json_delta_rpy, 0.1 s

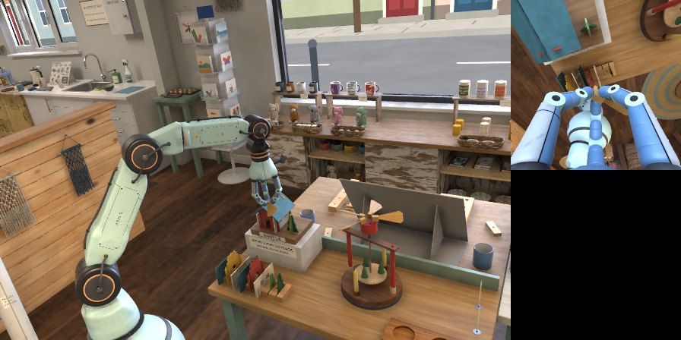R -50 -560 313, -4 0 -100, -93 37 4, 10, tips 0 -12 146, 12 6 146, -12 7 147. Base. Camera -1117 8 987, 81 -41 -42, -51 -85 -14

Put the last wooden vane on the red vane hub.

{"arm": {"grip": 0.00}, "base": {"forward": -29.6, "left": -9.7, "turn_left": 3.1}}
